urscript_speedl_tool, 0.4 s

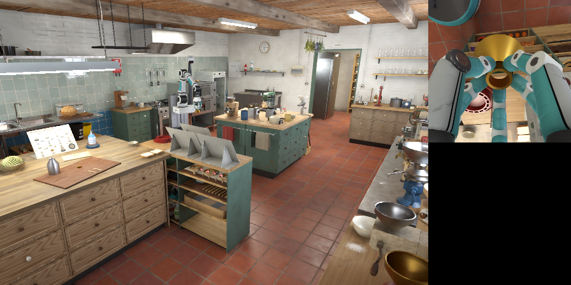R -215 616 3443, 0 100 0, -14 0 -99, 26, tips 0 -22 146, 20 -7 147, 12 17 146, -12 16 146, -21 -7 147. Base. Camera 975, 0 30 96, 100 0 0

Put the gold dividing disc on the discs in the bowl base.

speedl(in_tool([0.000, 0.000, 0.000, 0.00, 0.00, 0.00]), a=5)
rq_move(237)
set_thumb([0.000, 0.000, 0.000])
set_index([0.000, 0.000, 0.000])
set_middle([0.000, 0.000, 0.000])
set_ring([0.000, 0.000, 0.000])
set_little([0.000, 0.000, 0.000])
set_base([-0.157, -0.131, 0.097])
